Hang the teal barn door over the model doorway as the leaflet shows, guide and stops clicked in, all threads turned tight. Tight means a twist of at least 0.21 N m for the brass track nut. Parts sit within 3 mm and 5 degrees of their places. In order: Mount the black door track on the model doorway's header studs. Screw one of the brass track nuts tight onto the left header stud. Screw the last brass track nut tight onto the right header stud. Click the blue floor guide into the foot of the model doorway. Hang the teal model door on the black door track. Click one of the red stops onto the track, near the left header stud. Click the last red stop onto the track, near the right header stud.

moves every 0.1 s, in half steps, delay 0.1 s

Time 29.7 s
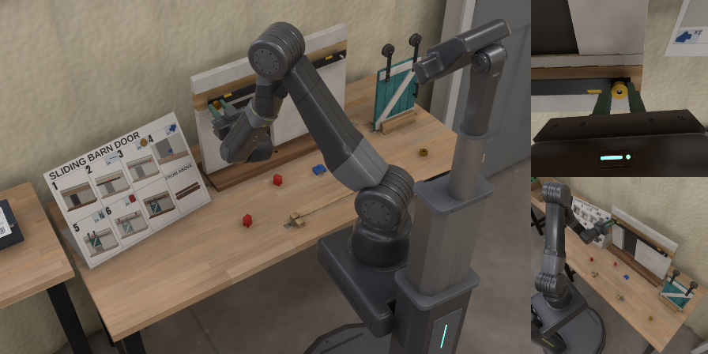C543 R451785637449500586414495449026e498696562

R501500502439500600500
R501500502439500600500
R501500502439500600500
R501500502441500600500
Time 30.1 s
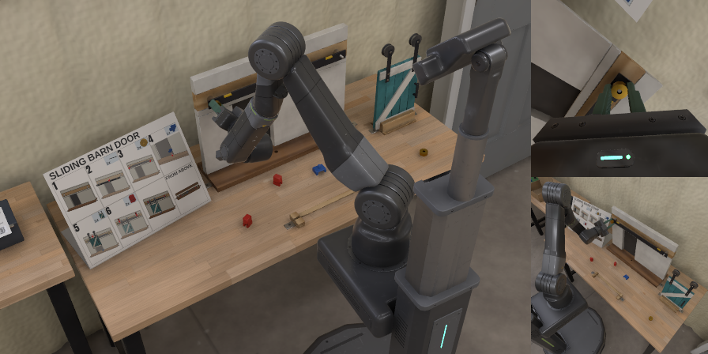C543 R451785637449500586450419470026e498696562

R501500502441500600500
R501500502439500600500
R501500502439500600500
R501500502439500600500
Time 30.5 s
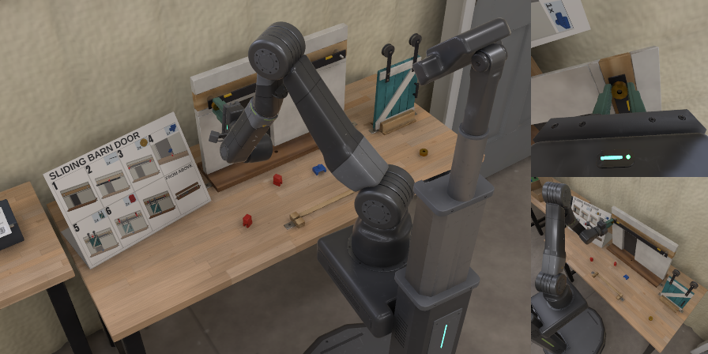C543 R451785637449500586522403513026e498696562

R501500502439500600500
R501500502439500600500
R501500502439500600500
R501500502441500598510
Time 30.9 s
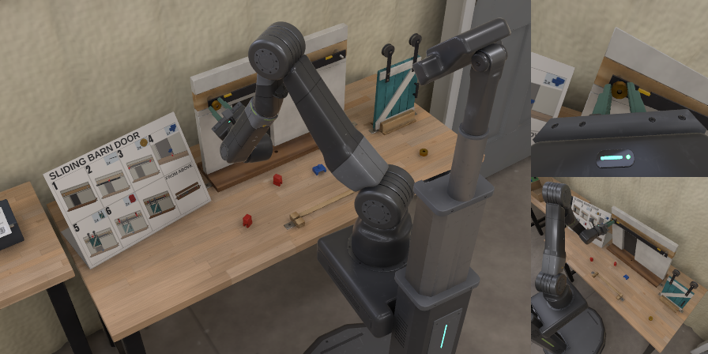C543 R451785637449500586578459547026e498696562

R501500502459500566500
R501500502484500527500
hold
R501500502501500498500
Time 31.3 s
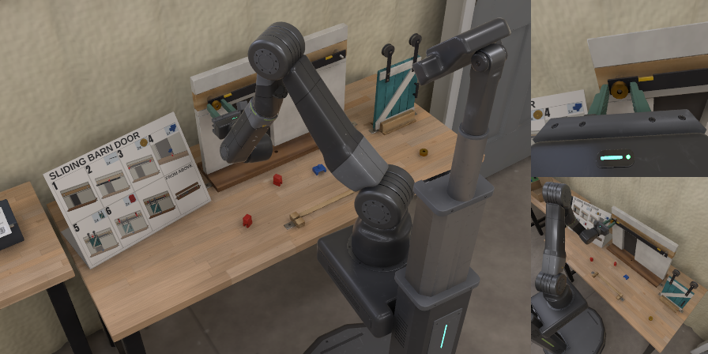C543 R451785637448500586586504551035e498696562

R504498499520500466500
R503498497545500426500
R503498497556500407500
R502498499559500402500
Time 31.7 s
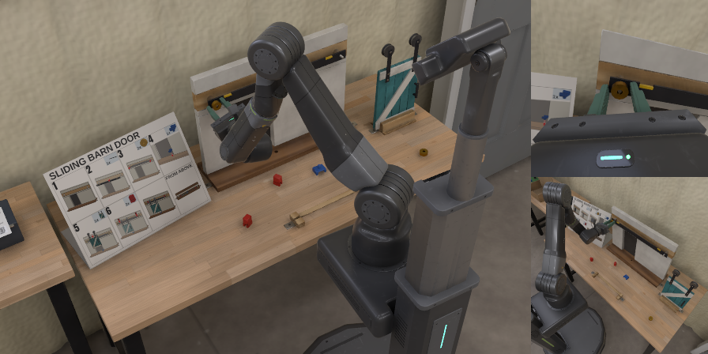C543 R451785637448500586579461547036e498696563

R502498499559500400500
R504500499559500400500
R504498499559500402500
R502498499559500402500
